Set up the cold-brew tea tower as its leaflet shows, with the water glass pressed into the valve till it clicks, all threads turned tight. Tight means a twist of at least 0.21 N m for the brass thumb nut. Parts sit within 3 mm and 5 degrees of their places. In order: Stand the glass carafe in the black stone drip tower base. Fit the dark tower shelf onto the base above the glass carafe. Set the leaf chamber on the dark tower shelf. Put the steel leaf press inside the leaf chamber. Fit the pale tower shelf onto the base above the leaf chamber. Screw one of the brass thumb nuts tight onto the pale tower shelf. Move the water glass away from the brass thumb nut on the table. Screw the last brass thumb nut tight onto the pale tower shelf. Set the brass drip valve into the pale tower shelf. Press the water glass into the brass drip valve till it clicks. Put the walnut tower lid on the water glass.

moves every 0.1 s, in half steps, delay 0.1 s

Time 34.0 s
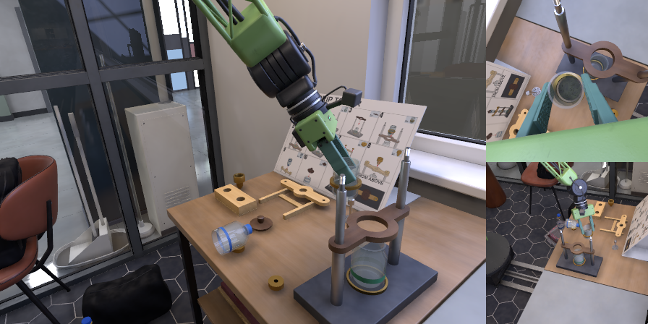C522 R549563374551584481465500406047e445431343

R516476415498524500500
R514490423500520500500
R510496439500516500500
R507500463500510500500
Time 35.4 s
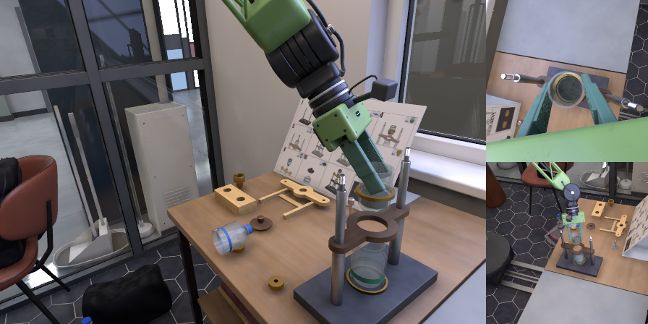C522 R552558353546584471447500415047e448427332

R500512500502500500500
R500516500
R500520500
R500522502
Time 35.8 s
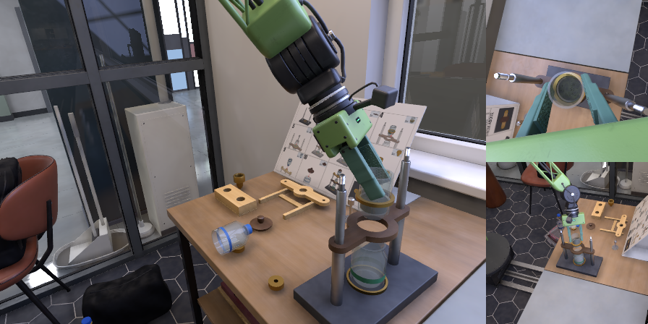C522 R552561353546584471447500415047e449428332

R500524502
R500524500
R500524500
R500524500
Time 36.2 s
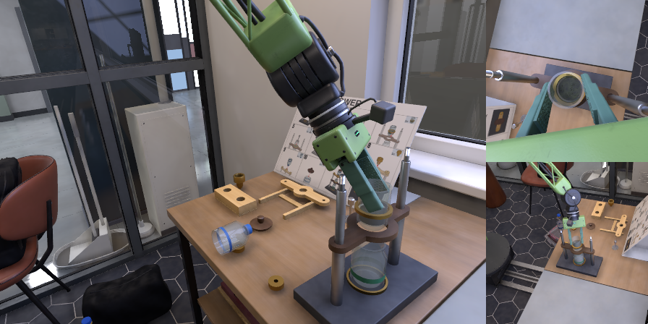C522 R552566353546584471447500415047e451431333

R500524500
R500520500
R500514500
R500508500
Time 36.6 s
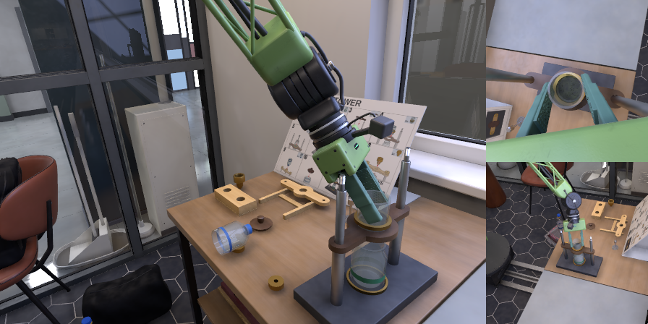C522 R552571353546584471447500415047e452434334

R500504500
R500502500
hold
hold
R500502500500500500513
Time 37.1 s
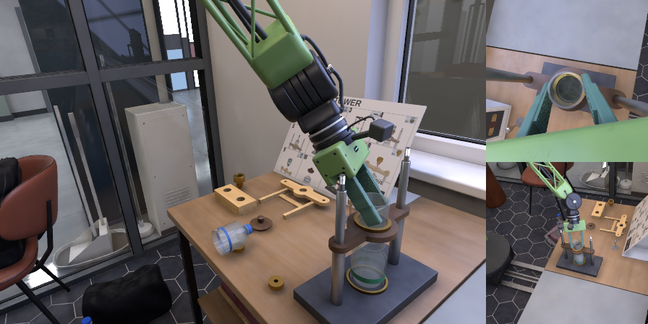C522 R552572353546584471447500415047e453435334

hold
hold
hold
hold
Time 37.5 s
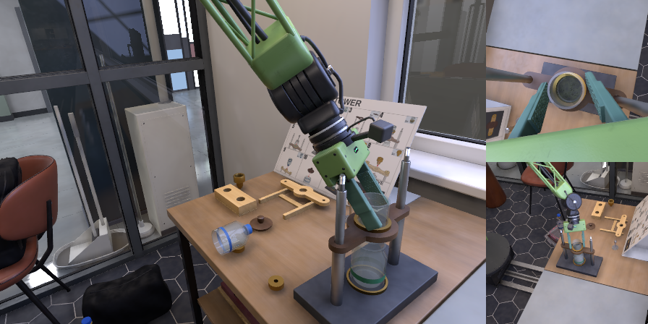C522 R552572353546584471447500415060e453435334

hold
R498496501
R495492503
R488480506
R483468510
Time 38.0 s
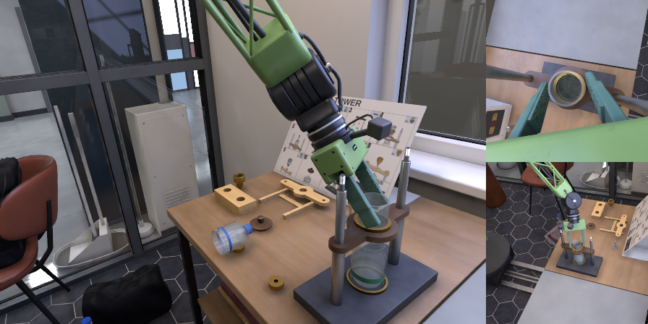C522 R552571354546584471447500415060e452435335

R480458522500498500500
R482458535500496500500
R494466552500490500500
R506480569500482500478
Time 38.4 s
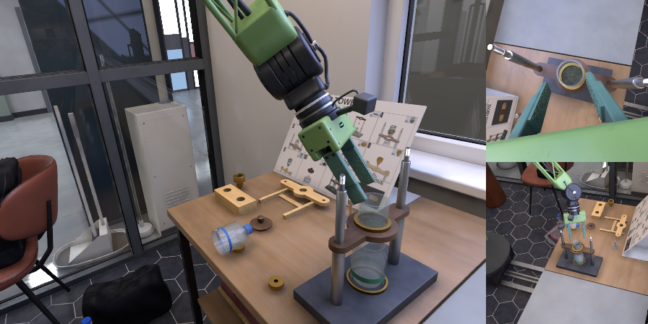C522 R548562360547584473449500414060e447428336

R519504585500476502500
R528522591500474500500
R530542591500472500500
R528556591500470500500
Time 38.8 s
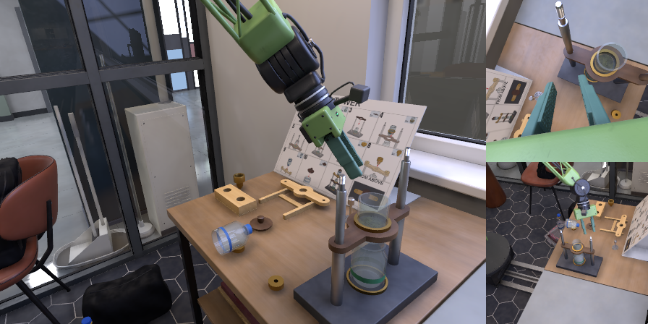C522 R552564379551584481466500406038e446433343

R528562589502468499500
R529564587502470499500
R527564585500470498500
R526564582500472498500
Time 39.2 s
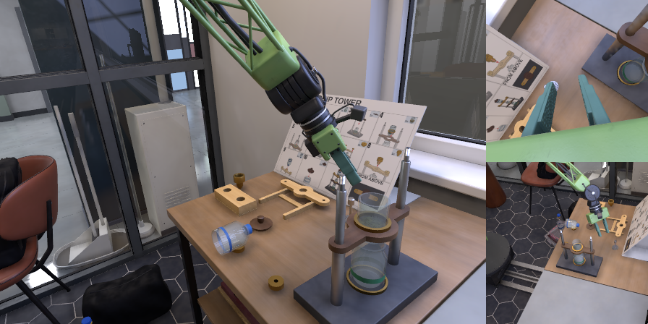C522 R558578399553584493488500401038e450448352

R521554569502476499500
R516542553502480500500
R511524533500488500500
R504512517500494498500
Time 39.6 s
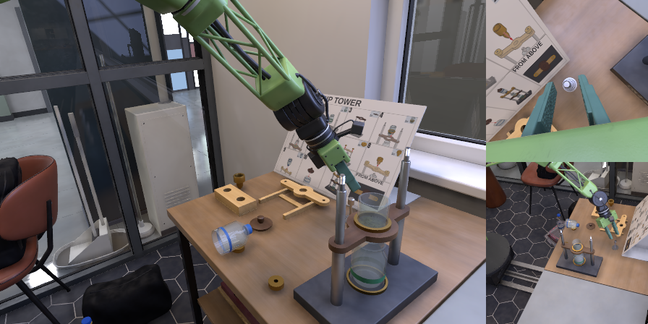C522 R562588412554584502504500400038e454463358

hold
R502500500
hold
hold
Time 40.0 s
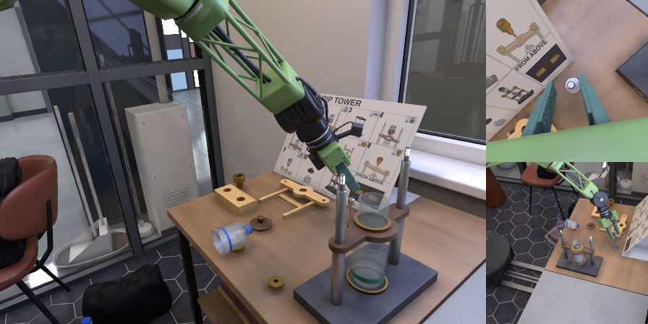C522 R563589414554584503506500400038e454465359

R500504500
R500514498
R503530497
R505542497
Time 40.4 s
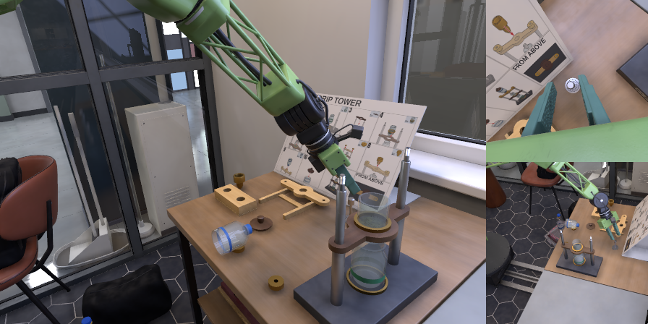C522 R563591413554584503506500400038e454466359

R505546497
R504538499
R504522499
R502512500
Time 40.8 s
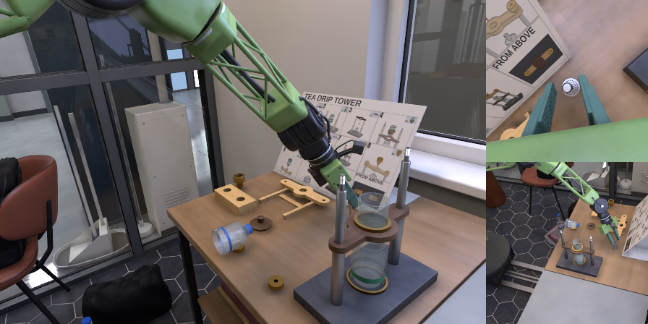C522 R564599413554584503506500400038e456473360

hold
hold
R500500500500500500470
hold
hold
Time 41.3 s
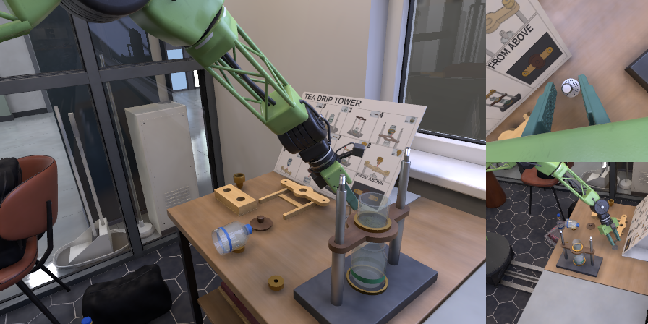C522 R564601413554584503506500400036e457474360

hold
hold
hold
hold
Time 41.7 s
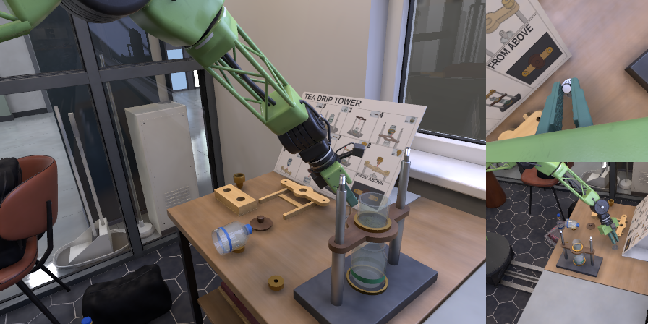C522 R564601413554584503506500400015e457474360

hold
R500496500
R500492500
R499480496
R498468489500502500500
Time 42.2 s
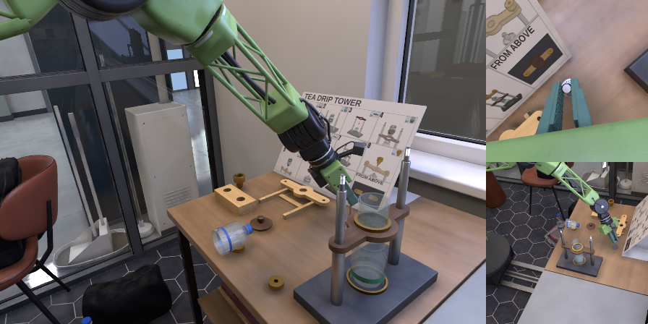C522 R564600413554584503506500400014e457474360

R495450478500506500500
R494438466500512502500
R492426449500516502500
R489424440500518500500
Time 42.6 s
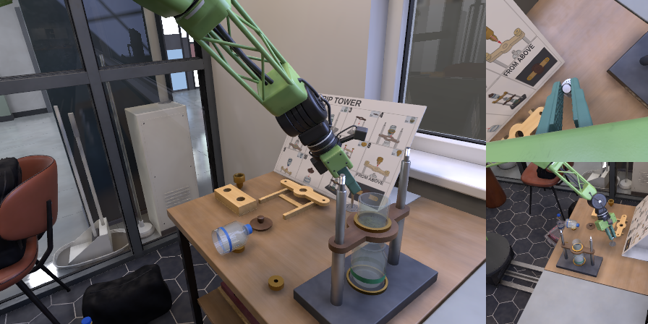C522 R563588407554584500500500400014e455464357

R486424435500518500500
R487424433500518502500
R487422431500520502500
R485422433498520500500
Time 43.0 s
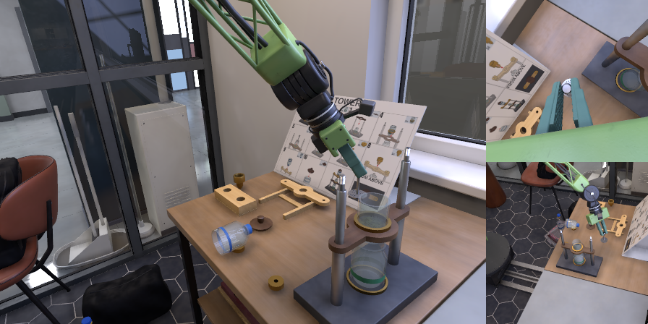C522 R560571392554584493486501401014e451447349

R485424433498520500500
R487426431500520502500
R486434429500520502500
R484444426500520500500
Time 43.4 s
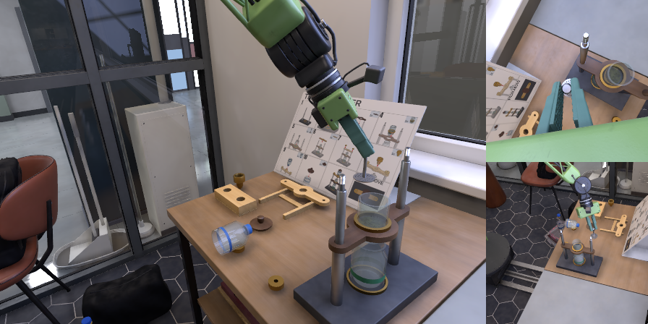C522 R557554377552584485471501404014e447431341

R483460422498520500500
R484476420500518502500
R485490431500514502500
R488498446498510500500
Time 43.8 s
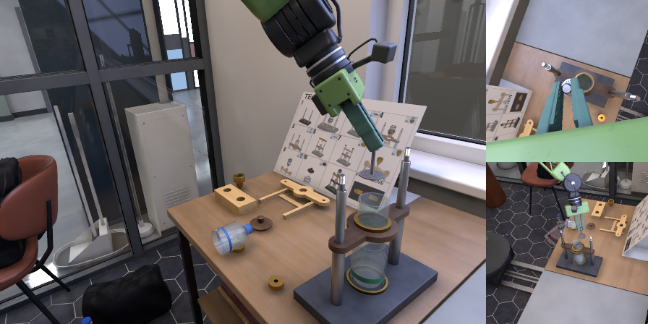C522 R554546360549584478458501409014e444421332

R493500468498506500500
R497500485500504500500
hold
hold
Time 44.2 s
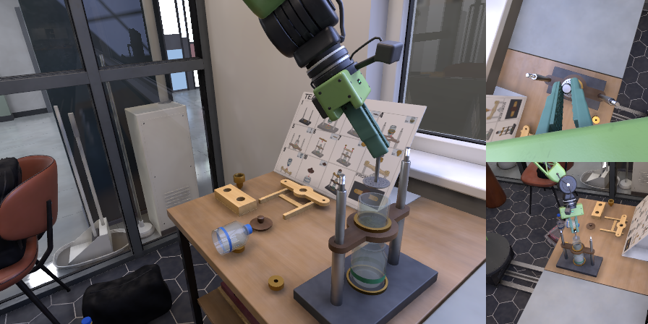C522 R552546354548584475454500411014e443418329

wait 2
R500502500
R500506500
R500510500
R500516502500500502500
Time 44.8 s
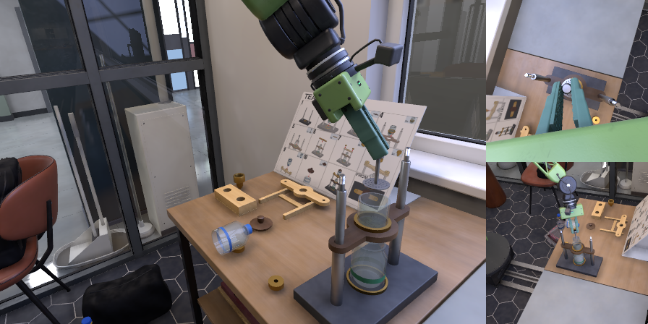C522 R552547354548584475454500411014e444419329

R500520502
R500524500
R500524500
R500524500
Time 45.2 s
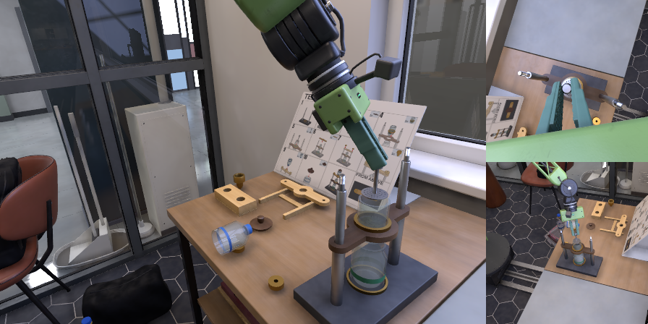C522 R552552354548584475454500411014e445421330

R500526500
R500526500
R500526500
R500526500
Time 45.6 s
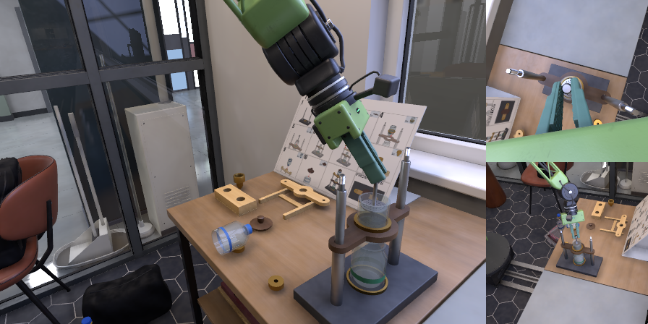C522 R552558354548584475454500411014e447425331

R500524500
R500524500
R500520500
R500516500
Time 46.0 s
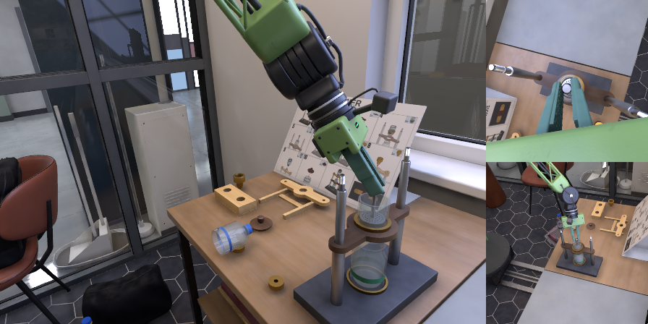C522 R552562354548584475454500411014e449428332

R500508500
R500504500
hold
hold
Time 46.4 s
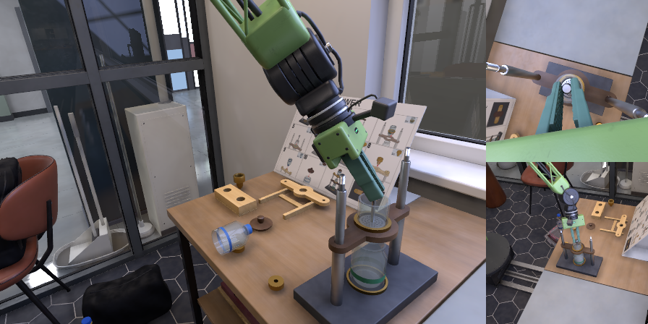C522 R552565354548584475454500411014e450429332

R500500500
hold
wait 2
R500500500500500500513
hold
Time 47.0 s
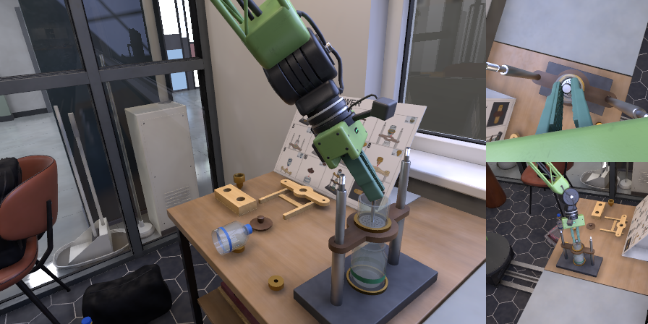C522 R552564354548584475454500411014e450429332

hold
hold
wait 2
R500500502
R497496503
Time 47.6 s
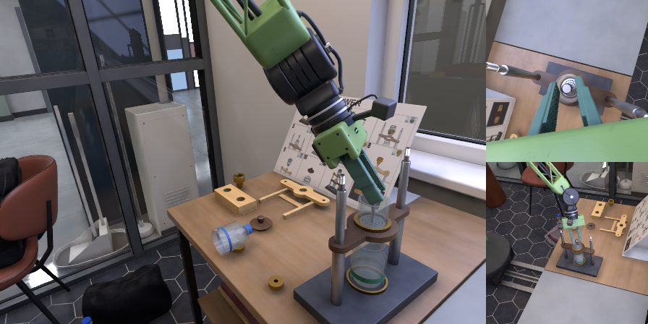C522 R552564354548584475454500411028e450429332

R490486508
R484478515502502500500
R482474531503508503500
R481476547503512507540
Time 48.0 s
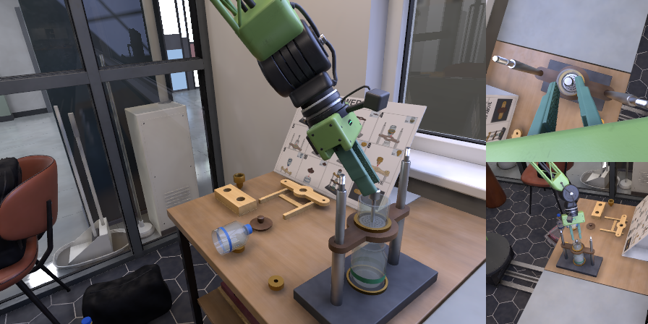C522 R550561357547585475453500412028e448427333

R482484568504518509540
R485494583508524510540
R487506591509528512534
R488516596511530513500
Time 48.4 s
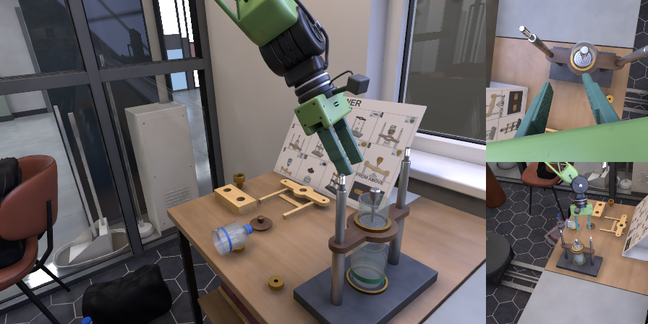C522 R546558373537589473440500420058e445429340

R490528594514530511500
R489540592514528510500
R490550588515528508500
R492554588515528506500
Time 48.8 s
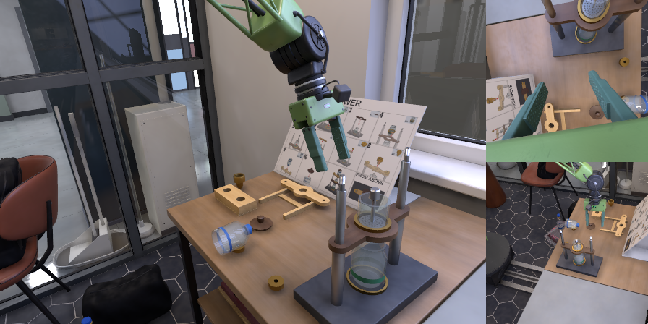C522 R543565393523594475423502436071e447443352

R492556588515530506500
R490556588517530508500
R492558586517528508500
R493558589517528506500
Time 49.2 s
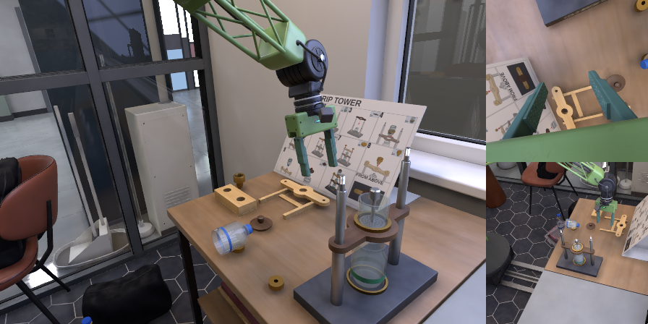C522 R541577413513598482410503456071e450461361

R491556590517530506500
R492554586515528506500
R494554585515528506500
R493552583515526506500
